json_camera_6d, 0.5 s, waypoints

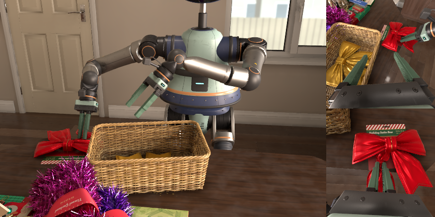R -311 106 1273, -9 98 -19, -99 -7 14, 8. L -102 0 1149, -66 75 4, -41 -40 82, 80. Camera 618, -1 -92 -39
{"right": {"position": [-0.311, 0.106, 1.273], "rotation": [-0.121, -0.198, -0.973, -0.988, -0.065, 0.137], "gripper": 0.008}, "left": {"position": [-0.102, 0.000, 1.149], "rotation": [-0.628, -0.522, -0.577, -0.414, -0.404, 0.816], "gripper": 0.080}}

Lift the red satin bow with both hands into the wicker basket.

{"right": {"position": [-0.231, 0.099, 1.310], "rotation": [-0.015, -0.168, -0.986, -1.000, 0.003, 0.015], "gripper": 0.007}, "left": {"position": [-0.139, 0.026, 1.216], "rotation": [-0.692, -0.614, -0.380, -0.143, -0.399, 0.906], "gripper": 0.080}}
